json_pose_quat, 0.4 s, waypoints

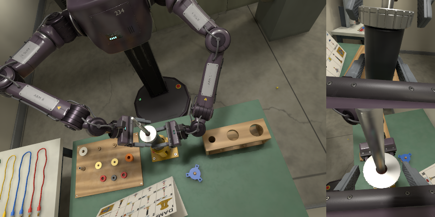R 545 -25 1015, 15 72 -67, 98 -21 0, 88. L 548 -25 929, -10 -99 -11, -100 10 0, 60. Base. Camera 816 132 1745, -44 -8 -89, 25 95 -21
{"right": {"position": [0.545, -0.025, 1.015], "rotation": [0.254, -0.711, -0.576, -0.314], "gripper": 0.088}, "left": {"position": [0.548, -0.025, 0.929], "rotation": [0.494, 0.499, -0.551, 0.450], "gripper": 0.060}, "base": [0.000, 0.000, 0.000]}

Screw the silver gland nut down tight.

{"right": {"position": [0.547, -0.024, 1.015], "rotation": [0.361, -0.417, -0.813, -0.186]}, "left": {"position": [0.548, -0.026, 0.929], "rotation": [0.493, 0.501, -0.549, 0.452], "gripper": 0.050}, "base": [0.000, 0.000, 0.001]}
